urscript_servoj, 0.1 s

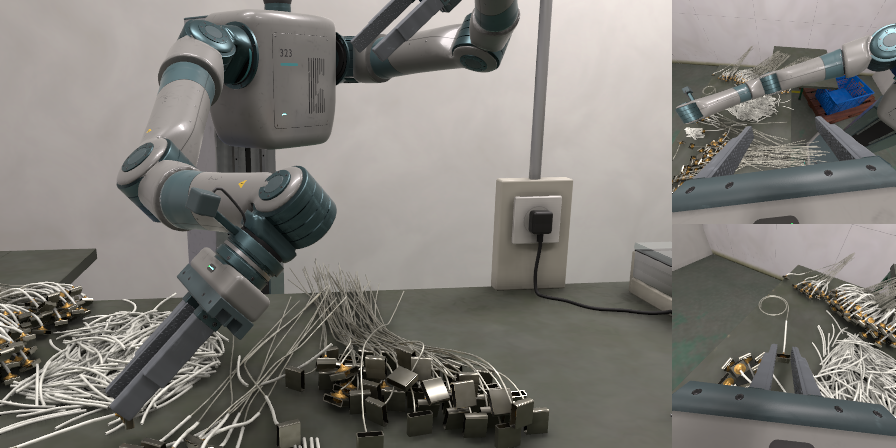R joints 47 44 -27 57 2 -106 -82, 581 -766 58, -29 -67 -68, -91 40 0, 26. L joints 91 -9 -58 62 -63 94 -43, 506 -254 421, -52 -52 -68, -79 59 15, 115. Torso joints 710. Camera 1109 -1071 362, -62 75 -22, 77 64 -1
servoj([0.8119, 0.7733, -0.4658, 0.9948, 0.0425, -1.8520, -1.4246]) # right
rq_move(204) # right
servoj([1.5854, -0.1508, -1.0114, 1.0875, -1.0939, 1.6479, -0.7506]) # left
rq_move(26) # left
set_torso([0.710])

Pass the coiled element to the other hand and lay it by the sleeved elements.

servoj([0.8094, 0.7745, -0.4647, 0.9964, 0.0439, -1.8522, -1.4249]) # right
rq_move(254) # right
